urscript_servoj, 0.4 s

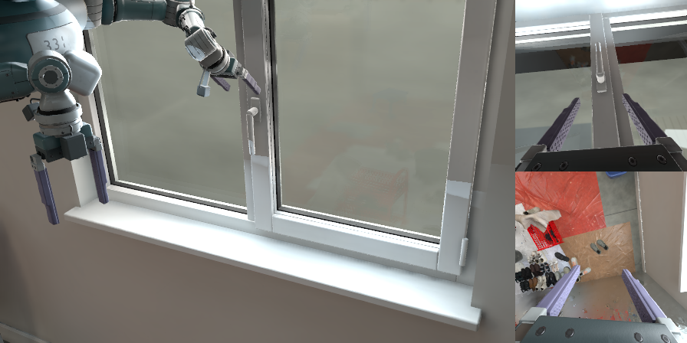R joints 78 51 -79 103 -97 93 -112, 348 -216 1394, 1 0 -100, 30 95 0, 80. L joints 72 66 -90 113 44 -115 135, 296 432 1403, 0 75 -67, -100 0 0, 80. Torso joints 1021. Camera 1013 -787 1829, -44 79 -43, 88 47 -5
servoj([1.3624, 0.8984, -1.3726, 1.7988, -1.6952, 1.6305, -1.9520]) # right
rq_move(0) # right
servoj([1.2640, 1.1526, -1.5666, 1.9789, 0.7757, -2.0007, 2.3524]) # left
rq_move(0) # left
set_torso([1.021])

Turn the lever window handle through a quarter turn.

servoj([1.3652, 0.9026, -1.3727, 1.8039, -1.6921, 1.6322, -1.9506]) # right
servoj([1.2645, 1.1530, -1.5616, 1.9809, 0.7764, -2.0060, 2.3496]) # left
set_torso([0.977])
